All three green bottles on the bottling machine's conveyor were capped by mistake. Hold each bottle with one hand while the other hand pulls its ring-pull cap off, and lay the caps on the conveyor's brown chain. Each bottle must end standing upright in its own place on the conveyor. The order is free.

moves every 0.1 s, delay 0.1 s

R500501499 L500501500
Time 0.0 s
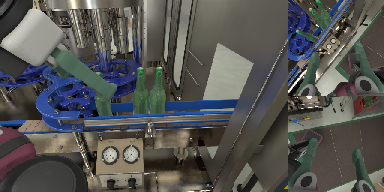C534 R588545218523593528591489459100e586522151 L476533308532581549581504442100e410521296 E542534

R500499499e498495499 L500499500e499496497
R500492500e497488499 L499492500e500490498
R500484500e496480499 L499484500e499482497
R500478499e493474498 L499478500e499476493
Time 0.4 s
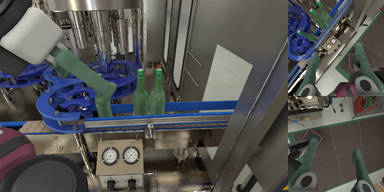C534 R588544218523593528591489459100e586523151 L476532308532581549581504442100e410522296 E542534

R500476499e491473498 L500477500e499475491
R500479499e494475499 L500479500e499477493
R500485500e502482500 L500485500e500481502
R500494500e507491502 L500493500e501489507
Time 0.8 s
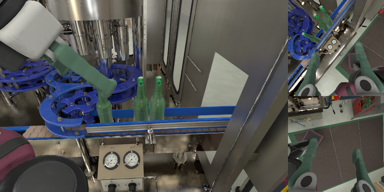C534 R588543218524593528591489459100e584521151 L476531308532581549581503442100e410521294 E542534

hold
hold
hold
hold
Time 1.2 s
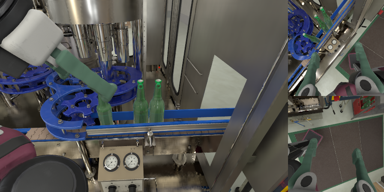C534 R588545218523593528591489459100e586522151 L476533308532581549581504442100e410521296 E542534

hold
E488508
E466523
E448535
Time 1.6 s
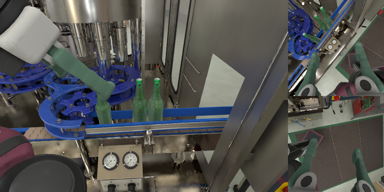C534 R588544219523593528591489460100e587522153 L475532308531581550582503443100e410521295 E541534

E448535
E465524
R500501499
hold
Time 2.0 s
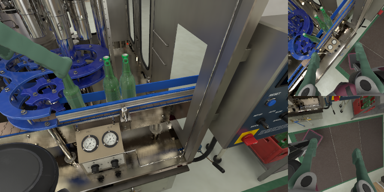C543 R588541239517593532597489480100e601519173 L459529302520581555592503461100e397518276 E529543

hold
hold
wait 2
R499506505501497502500 L501504510500500500460
R498512512502494504500 L502507522501500500460
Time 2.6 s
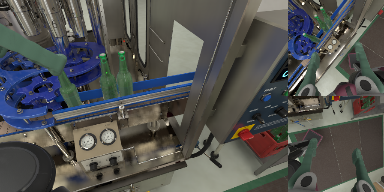C543 R588541240516593532598489481100e602518175 L458529302519581555593504462100e397517274 E529543

R498519521504490506500 L505510535501500499460
R497524528504487508500 L507513546501499499460
R497527533505486509500e525531528 L509516552501498499460
R495528533506486510500e523536527 L508517552502498499500e511520539
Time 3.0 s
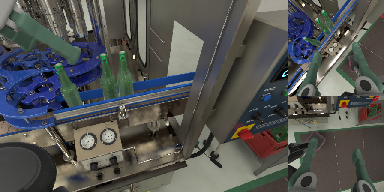C543 R587548249503592539600499495100e611527183 L460532316520580556593503462084e399522289 E529543

R492528531507486510500e521543532 L508517550503498499500e509519529
R490529530507486509500e518550537 L507518548504498498500e509521526
R489530531508486508500e512555539 L506518547504497498500e513527530
R488530533508486508500 L508519549504497498500e516530532
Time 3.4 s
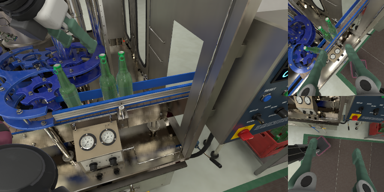C543 R583560263481587545598513518100e621547197 L464540338521578559594502465052e403531303 E529543

R487531535508486509500 L510521551504497498500e518530529
R485533536508486509500 L510523550505496498500e519530526
R483534536509487508500 L510522548505495498500
R481534535510488508500 L510522547505495498500
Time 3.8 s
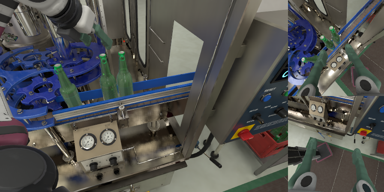C543 R578574278459577549589522540100e620574213 L468549359520574564595500469052e411545316 E529543

R479533534510488508500 L511522546506495498500
R478533533510488508500 L511523546506494499500
R477534533510489507500 L510523544506493499500
R477535534510491506500 L510522540506494499500
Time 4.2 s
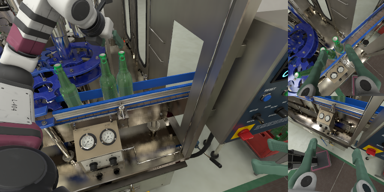C543 R569589294441564549576525560100e606598226 L473558380517569570597500477052e422559324 E529543

R476534532510491505500 L508517530505495500500
R474533530510492505500 L505511519503496500500
R472533529510493505500 L502504509
R471534528510493504500
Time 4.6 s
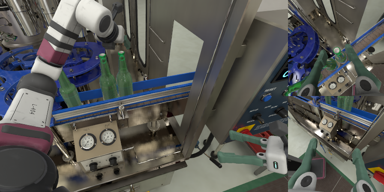C543 R559602306430552548566522572100e587612234 L477565393512566575599500484052e430567327 E529543

R470534527509494503500 L499500499
R470533527509495503500 L499501500501500500500
R469533526510495502500
R469533525510496501500
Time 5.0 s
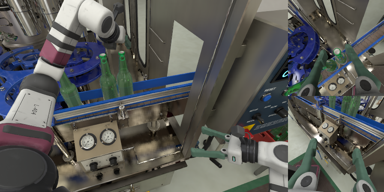C543 R544618321421539547555514582100e571616241 L477566395511564576599500485052e431567327 E529543

R469531523509497500500
R471529520508498500500
R478522514506500499500
R486515509504501499500
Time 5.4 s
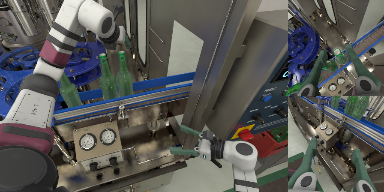C543 R529632330417531546550504587100e561616247 L477566395511564576599500485052e431567327 E529543

R494508505
R500503502
hold
R502501500500500500500
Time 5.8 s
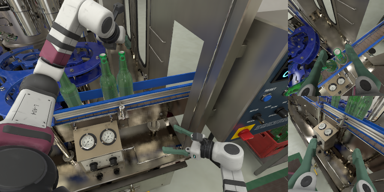C543 R525635333417530548550500587100e558615249 L477566395511564576599500485052e431567327 E529543

L500501499
L500502500
L500508503
L500515505
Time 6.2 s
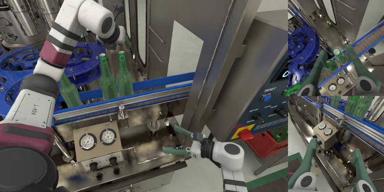C543 R525635333417530548550500587100e558615249 L477566395511564576599500485052e431568327 E529543

L501520507
L501522508
L500520508
L500516506
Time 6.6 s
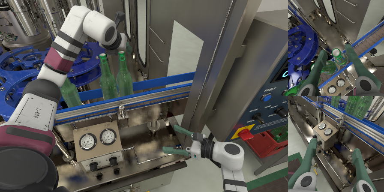C543 R525635333417530548550500587100e558615249 L478572397511564576599500485052e431572326 E529543

L501508502
L500503500
hold
L500501499500500500460
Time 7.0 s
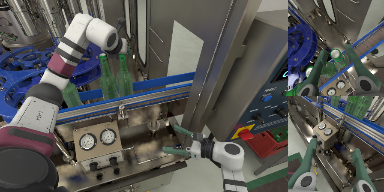C543 R525635333417530548550500587100e558615249 L478577399511564576599500485052e431574326 E529543

L500500500500500500460
L500501500500500500460
L500501500
L500501500500500500460
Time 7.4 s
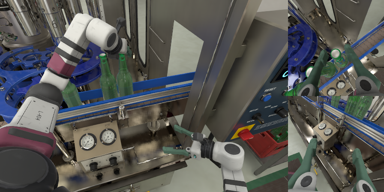C543 R525635333417530548550500587100e558615249 L478577399511564576599500485045e431574326 E529543

L500501500500500500463
hold
hold
L501500499
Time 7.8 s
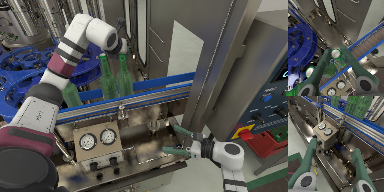C543 R525635333417530548550500587100e558615249 L478577400511564576599500485026e432574326 E529543

hold
hold
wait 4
L501500498
hold
